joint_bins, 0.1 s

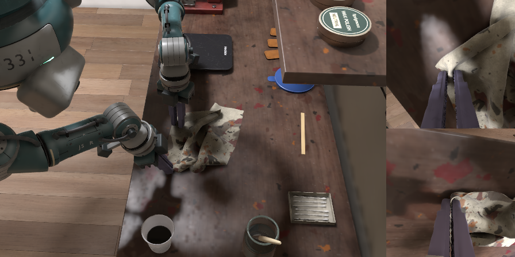R joints 63 -11 -98 70 63 -57 38, 280 167 23, 6 37 -93, -75 63 20, 2. L joints -22 57 -7 132 47 -90 -29, 182 280 16, 0 0 -100, 92 40 0, 9. Torso joints 675. Camera 724 -142 790, -49 43 -76, 67 75 -1

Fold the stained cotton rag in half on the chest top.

128 128 128 128 128 128 128 14 128 128 128 128 128 128 128 20 128
